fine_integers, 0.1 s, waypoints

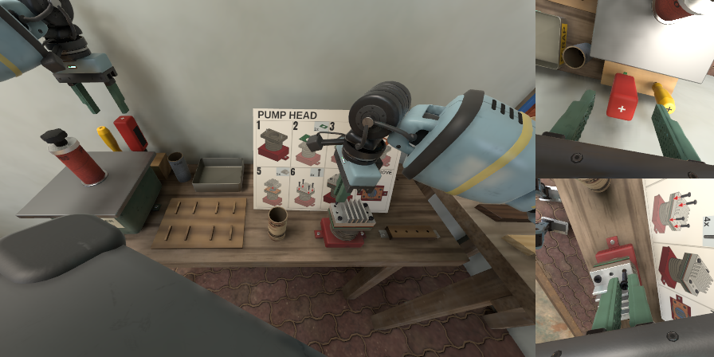R 515 -9 944, 0 1 -100, 92 39 0, 10. L 462 615 1051, 1 0 -100, -43 90 0, 68. Base. Head 24 47. Camera 192 32 1296, 62 28 -73, 41 -91 0
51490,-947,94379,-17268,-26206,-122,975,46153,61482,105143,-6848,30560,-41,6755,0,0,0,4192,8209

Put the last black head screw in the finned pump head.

51472,-1016,93630,-17260,-26262,-193,0,46150,61475,105147,-6847,30561,-40,6755,-21,-22,0,4058,8103
